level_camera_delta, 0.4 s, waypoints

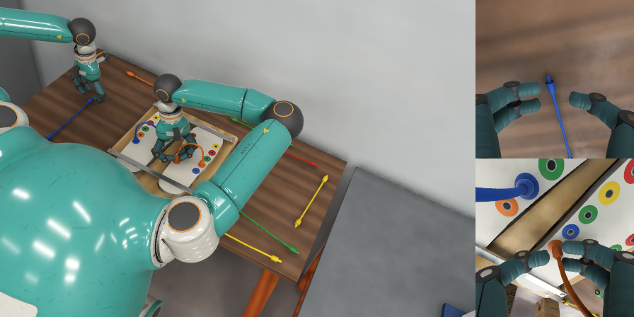R -33 931 755, 14 98 -15, 91 -7 41, 13, tips 0 -15 129, 12 17 131, -12 14 131. L -317 945 985, 0 100 -1, 76 0 -65, 32, tips 0 25 130, 12 -24 131, -12 -24 131. Base. Camera 1752, 12 76 64, 99 -15 0

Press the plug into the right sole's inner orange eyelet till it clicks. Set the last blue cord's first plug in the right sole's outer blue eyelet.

R500487502515500514498t500499500i500497499m500499500 L500500500500500500501t500500500i500500500m500501500 B500500500
